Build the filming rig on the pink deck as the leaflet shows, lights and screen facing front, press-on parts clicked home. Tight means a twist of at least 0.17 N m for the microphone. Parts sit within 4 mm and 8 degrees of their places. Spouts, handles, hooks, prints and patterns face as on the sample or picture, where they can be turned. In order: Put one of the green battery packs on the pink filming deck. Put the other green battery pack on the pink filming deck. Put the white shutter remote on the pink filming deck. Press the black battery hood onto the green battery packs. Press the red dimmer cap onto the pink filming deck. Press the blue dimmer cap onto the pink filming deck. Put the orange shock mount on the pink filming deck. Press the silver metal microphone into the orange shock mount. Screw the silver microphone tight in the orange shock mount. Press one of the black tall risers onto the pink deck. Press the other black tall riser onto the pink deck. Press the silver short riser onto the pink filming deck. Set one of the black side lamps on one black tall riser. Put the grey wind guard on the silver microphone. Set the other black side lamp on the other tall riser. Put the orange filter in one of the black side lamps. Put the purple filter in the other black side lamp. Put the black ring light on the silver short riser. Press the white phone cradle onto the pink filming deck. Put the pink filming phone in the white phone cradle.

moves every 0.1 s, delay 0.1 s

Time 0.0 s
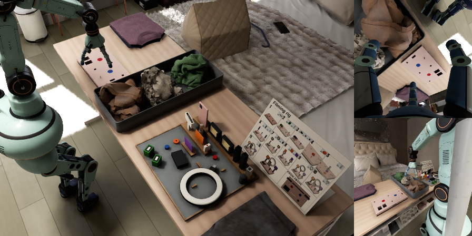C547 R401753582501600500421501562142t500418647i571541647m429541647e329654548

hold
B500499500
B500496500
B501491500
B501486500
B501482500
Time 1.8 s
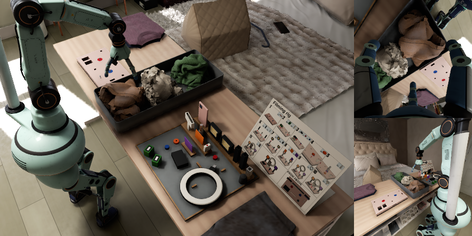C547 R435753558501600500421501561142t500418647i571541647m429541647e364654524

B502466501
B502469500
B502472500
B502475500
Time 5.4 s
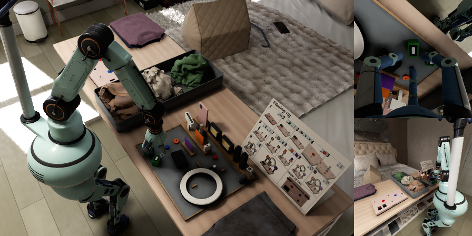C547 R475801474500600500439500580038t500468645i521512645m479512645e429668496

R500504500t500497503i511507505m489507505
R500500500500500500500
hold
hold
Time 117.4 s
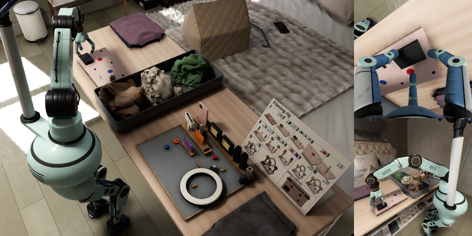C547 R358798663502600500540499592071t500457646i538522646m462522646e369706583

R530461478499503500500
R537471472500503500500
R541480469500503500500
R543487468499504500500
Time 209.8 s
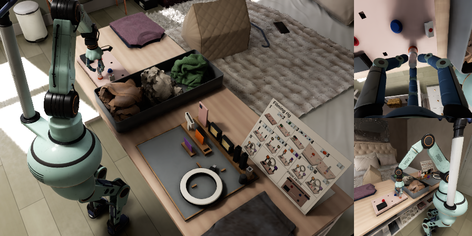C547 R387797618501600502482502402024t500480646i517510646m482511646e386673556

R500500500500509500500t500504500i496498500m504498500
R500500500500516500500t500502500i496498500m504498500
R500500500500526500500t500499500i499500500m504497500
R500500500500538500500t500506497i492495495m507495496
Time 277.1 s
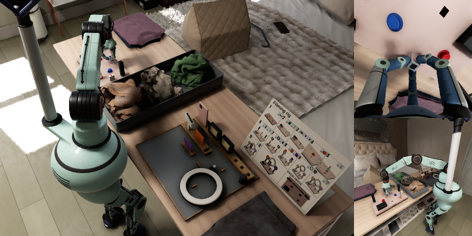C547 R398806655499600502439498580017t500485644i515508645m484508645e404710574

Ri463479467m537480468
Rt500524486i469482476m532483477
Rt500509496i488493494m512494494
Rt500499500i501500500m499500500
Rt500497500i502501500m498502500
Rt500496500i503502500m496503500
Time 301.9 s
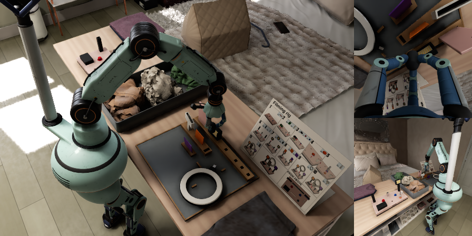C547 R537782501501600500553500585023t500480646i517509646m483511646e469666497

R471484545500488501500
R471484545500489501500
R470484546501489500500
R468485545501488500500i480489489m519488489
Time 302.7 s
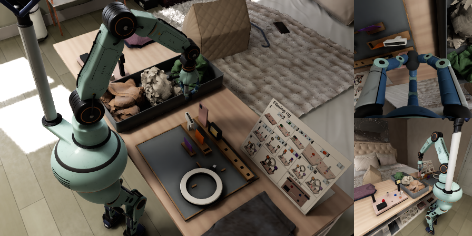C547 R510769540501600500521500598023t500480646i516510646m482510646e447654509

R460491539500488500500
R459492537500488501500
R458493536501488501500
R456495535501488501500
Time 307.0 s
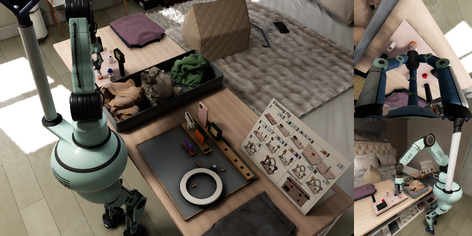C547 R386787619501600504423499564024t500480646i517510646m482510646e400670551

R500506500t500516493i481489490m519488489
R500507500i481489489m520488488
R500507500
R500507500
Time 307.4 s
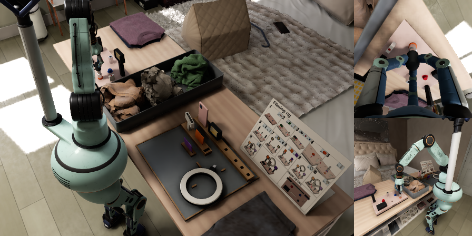C547 R386789619501600503423499564023t500480646i516510646m482510646e400671552

R500507501
R500507501
R500507500
R501507500
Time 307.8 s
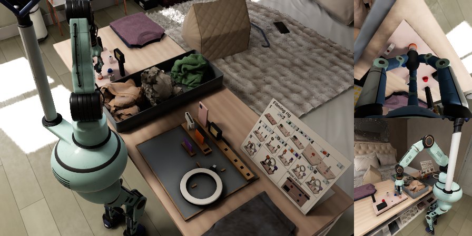C547 R386792619501600503423499564023t500480646i517510646m482510646e400672553

R501507500
R500507500
R500507501
R500507501
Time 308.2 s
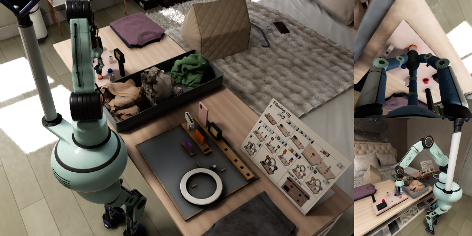C547 R386794619501600503423499564023t500480646i517510646m482510646e400674554

R500505500
R500500500
hold
hold
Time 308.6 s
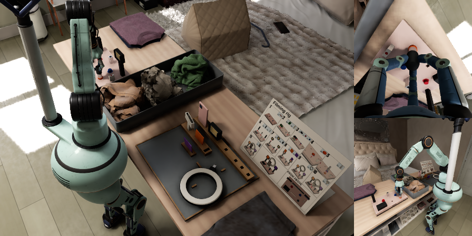C547 R386795619501600503423499564023t500480646i516509646m482510646e400674554

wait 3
Rt500514493i484491492m517490491
Rt500506498i493496497m507496497
Rt500499500i501500500m499500500
Rt500497500i502501500m498501500
Rt500495500i504502500m496502500
Rt500494500i506504500m495503500
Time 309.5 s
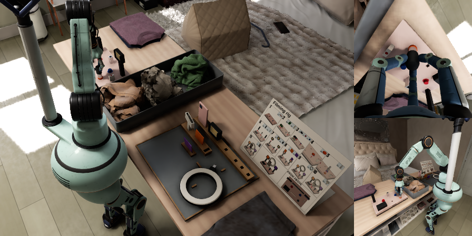C547 R386795619501600503423499564028t500478646i518510646m480511646e400674554

Rm495503500
Rm498501500
Ri501501500
R500494500
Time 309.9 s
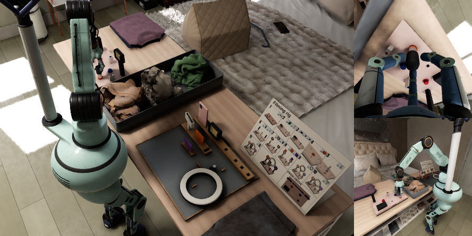C547 R386795619501600503423499564039t500472646i524514647m476514646e400674554

R500486500
R500475500
R500468500
R500470500499500501500
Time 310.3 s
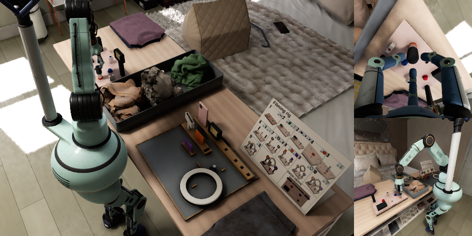C547 R386787619501600504423499564039t500472646i524514647m476514646e400671552

R500477500497500502500
R500487501
hold
hold
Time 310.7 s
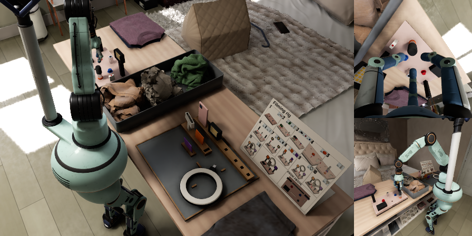C547 R386779619499600501423499564039t500472646i524514647m476514646e401667548

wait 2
B500501500
B501504500
B503510500
B505517500
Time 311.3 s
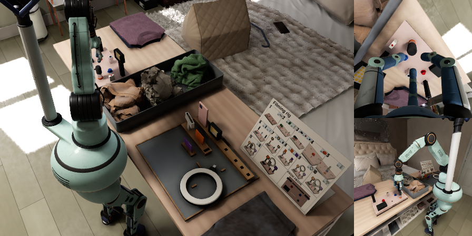C547 R386779619499600501423499564039t500472646i524514647m476514646e401667549

B507522500
B509527500
B509531500
B510534500
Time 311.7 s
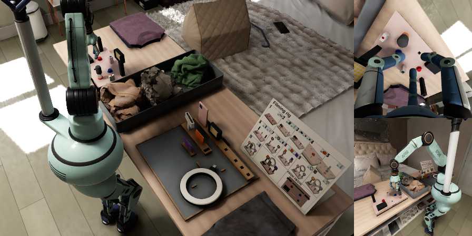C547 R379779630499600501423499564039t500472646i524514647m476514646e394667559

B511535500
B511535500
B510534500
B510533500
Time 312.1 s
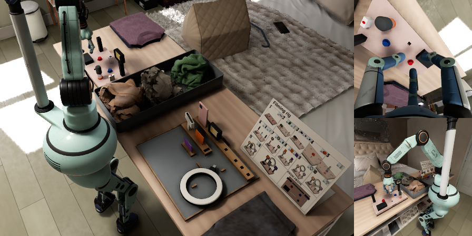C547 R371779642500600501423499564039t500472646i524514647m476514646e387667569

B509530500
B508527500
B507522500
B505517500
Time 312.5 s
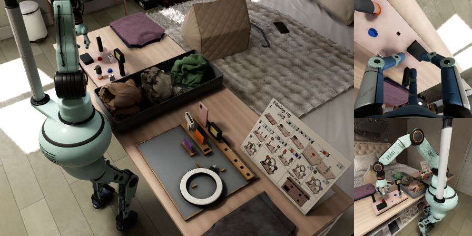C547 R362779653500600501423499564039t500472646i524514647m476514646e377667583

B503511500
hold
hold
hold
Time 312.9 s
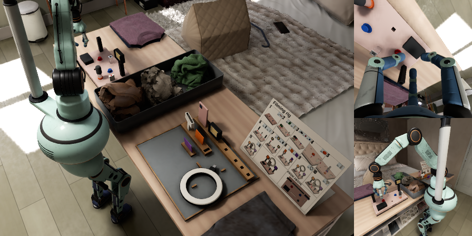C547 R360779656500600501423499564039t500472646i524514647m476514646e375667585

hold
hold
R501490500t500496500i504502500m496502500
R505478497500501500500
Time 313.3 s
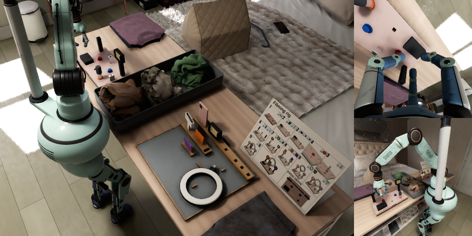C547 R361779655500600501423499564039t500472646i524514647m476514646e375667585

R517471491500504500500
R530471485500508500500
R541480481500511500500
R548491477499512500500
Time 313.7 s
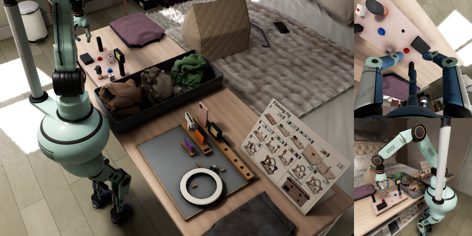C547 R372766650499600502431498572047t500468646i528516647m473516646e382659575

R551497475499512500500
R551499476500513500500
R550499476500513500500
R551498475499513499500
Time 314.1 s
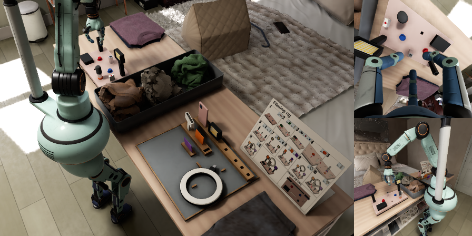C547 R391766640499600502444498583047t500468646i528516647m473516646e388655568

R551498475499513499500
R550499476500512499500
R551499476500512500500
R551498476499513500500
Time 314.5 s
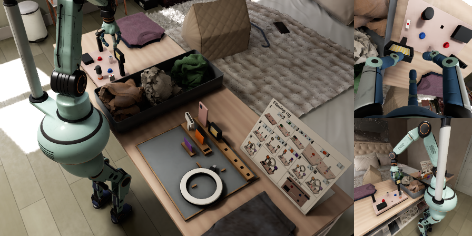C547 R414765629499600502460498592047t500468646i528516647m473516646e395652561

R550499475499513499500
R550499474500513499500
R549499473500513499500
R549500472499513499500
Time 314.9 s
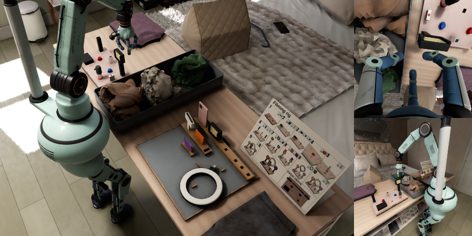C547 R435764618499600502479498598047t500468646i528516647m473516646e401651556

R549501471499513499500
R547502471500513499500
R546502469500513500500
R545502467499512500500
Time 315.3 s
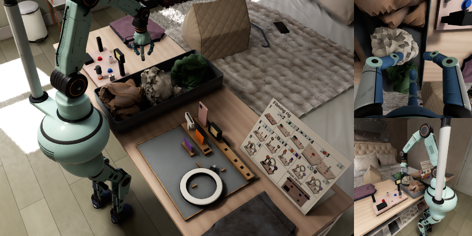C547 R456765605500600502499498600047t500468646i528516647m473516646e408651552

R545503466499512499500
R544504466499513499500
R542505465500513499500
R542506463500513499500
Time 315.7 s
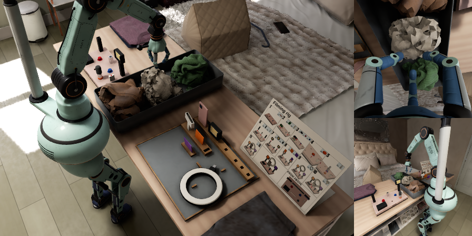C547 R476766590500600501518499598047t500468646i528516647m473516646e416653550

R541506461499513499500
R540506461499513500500
R539506460499513500500
R538507459499513499500
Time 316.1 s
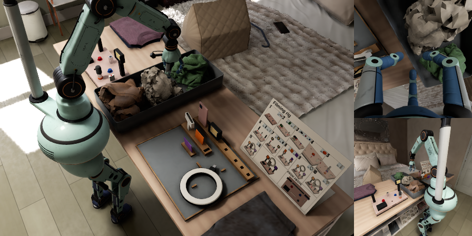C547 R493769573500600501537499593047t500468646i528516647m473516646e426657546

R536508458500512499500
R536508457500512500500
R537508458499513500500
R537508459499513499500
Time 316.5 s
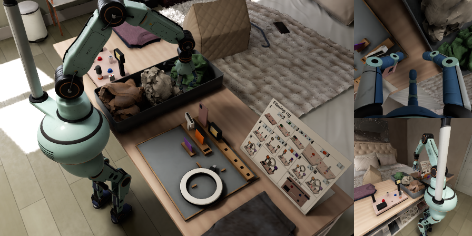C547 R509772554500600501554499584047t500468646i528516647m473516646e437662540

R536508459499512499500
R536508458500512499500
R536509457500513500500
R536508458499513500500
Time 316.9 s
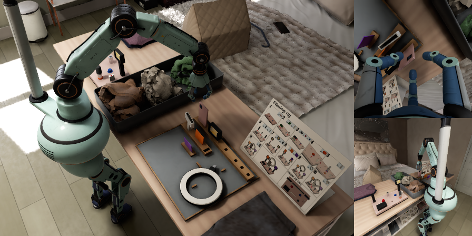C547 R525775536500600501569499573047t500468646i528516647m473516646e448670533

R537508458499512499500
R536510459500512499500
R532519463500511499500
R526528470499509499500
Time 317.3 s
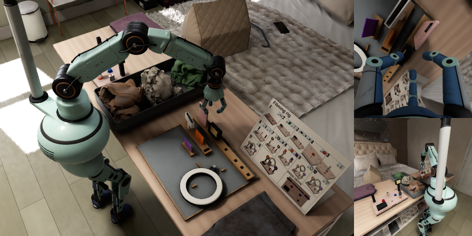C547 R541780518500600501581500559047t500468646i528516647m473516646e459683524

R516529481499506499500
R507525493
R502514499
R500505500500500500500
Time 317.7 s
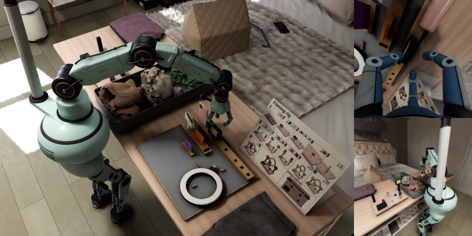C547 R547791511500600500585500553047t500468646i528516647m473516646e466695519

hold
hold
hold
R500506500500499500500
R500513500500497500500
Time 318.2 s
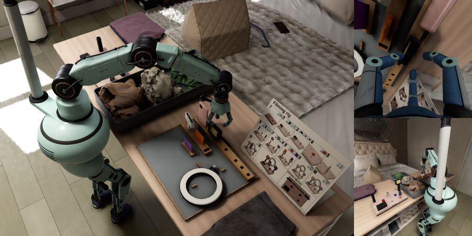C547 R547791511500600500585500553047t500468646i528516647m473516646e467696519

R500518500
R500520500499499499500
R500518500
R500515500500500500500
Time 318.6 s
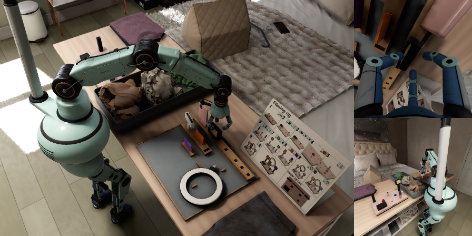C547 R547798511501600500583499555047t500468646i528516647m473516646e468699519

R500509500
hold
hold
Rt500505500i496497500m504498500
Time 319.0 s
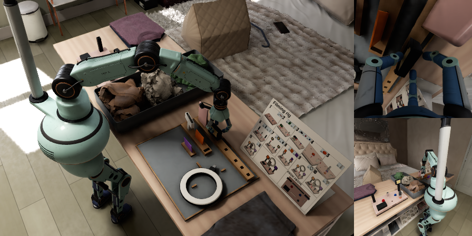C547 R547802511501600500583499555047t500468646i528516647m473516646e469702519

hold
Ri496498500
Rt500505500i496498500m504498500
Rt500505500i496498500m504498500
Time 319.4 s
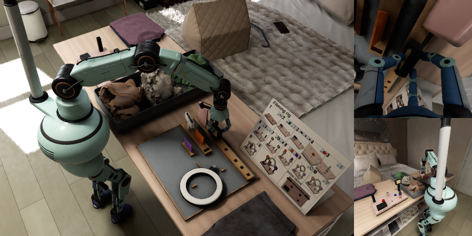C547 R547802511501600500583499555038t500473646i524514647m476514646e469702519

Ri496498500
Rt500505500i496498500m504498500
Rt500502500i496497500m504498500
Rt500499500i495497500
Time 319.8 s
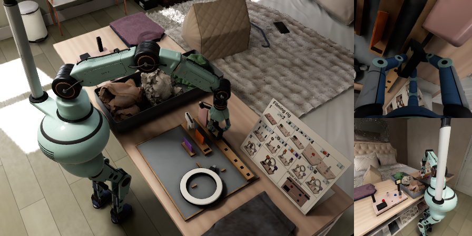C547 R547802511501600500583499555030t500478647i520512647m480512647e469702519

Ri495497500m504497500
Ri495496500m504497500
Ri499499499m504497500
Rm505497500
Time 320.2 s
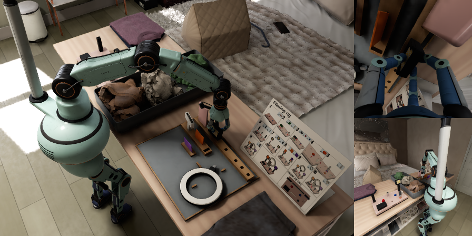C547 R547802511501600500583499555025t500475647i516509648m484510647e469702519

hold
Rm505496500
Rm505496499
Rm504497499
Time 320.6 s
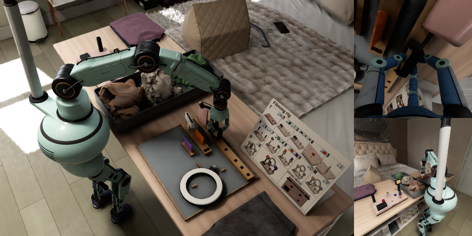C547 R547802511501600500583499555023t500475647i516510646m487508648e469702519

Rt500508497i493496497m508494495
Rt500514494i486491492m515490490
Rt500519492i481489489m519487486
R500500500t500518492i486490491m516487488
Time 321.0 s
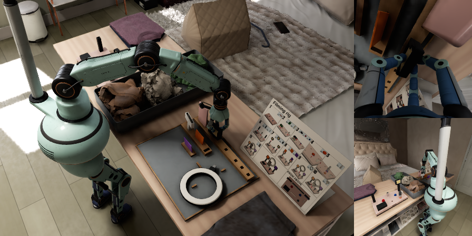C547 R547802511501600500583500555015t500476646i510507644m493508645e469702519

Rt500519492i491491494m511487491
R501498500t500518492i493491494m510487491
R501489500m510486491
R500478500i493490494m509486491
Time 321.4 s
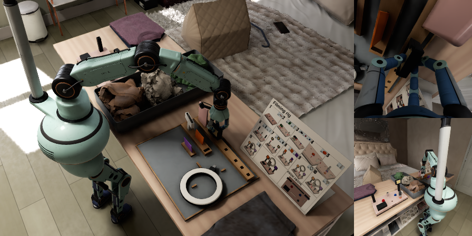C547 R547802511500600500583500555013t500476646i508507643m495507644e469702519

R500464501
R499454501i494490495m508485492
R498448501
R496446504
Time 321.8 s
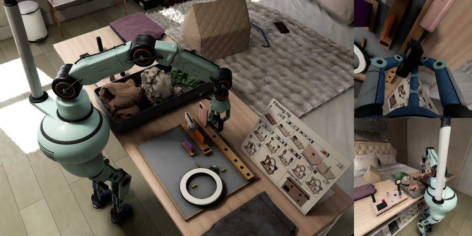C547 R547785511501600500583499555012t500476647i508506643m495507644e466694519

R491449511i495489495m507484492
R485454519
R477462527
R471471534500499501500t500519491i495490496m506484493
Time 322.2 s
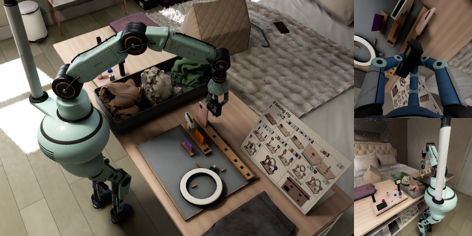C547 R542764517501600500584499555012t500476647i508506643m495506644e458682522

R468482538
R466490541t500520491i496490496m505484493
R465495541
R464496541
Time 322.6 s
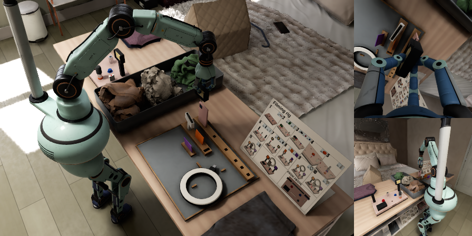C547 R527757534501600500583499556012t500475647i508506643m494506645e446668529

R464496541i497490496m504484493
R465496541
R465496541i498489496
R464496541
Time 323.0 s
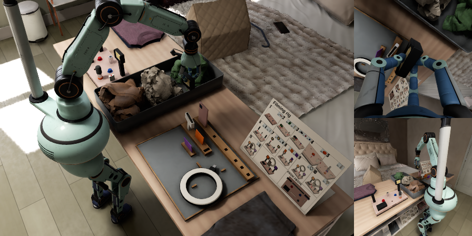C547 R512756552501600500583499556012t500475647i508505643m494505645e435660536

R465496541
R465496541
R465496541t500521490i499489497
R465497541
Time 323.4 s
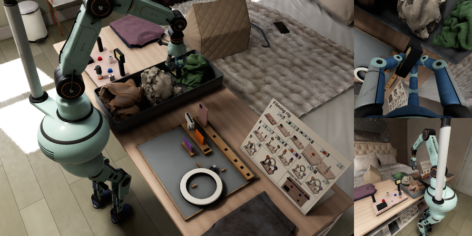C547 R496754570501600500583499556012t500475647i508505643m494505645e424655542

R464498540
R464498540501499501500
R463498540
R464499540
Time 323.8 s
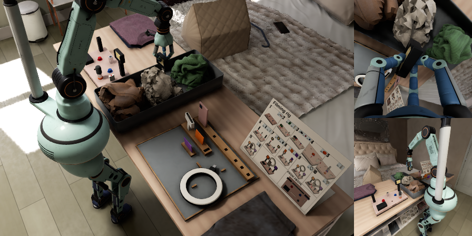C547 R481753588501600500583499556012t500475647i509505644m494505644e416652546

R463500540
R463500539m503485494
R462501539
R463501538
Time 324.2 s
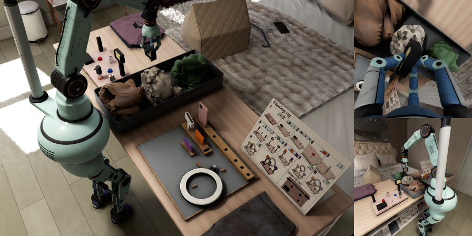C547 R465753605501600500583499556012t500475647i509505644m494505645e410651550

R462502539
R461503539
R461503538
R462503537
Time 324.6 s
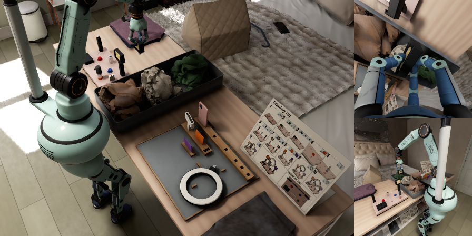C547 R448754622501600500583499556012t500475647i509505644m494505645e406652556

R461504537
R461505538
R461505537
R460506537
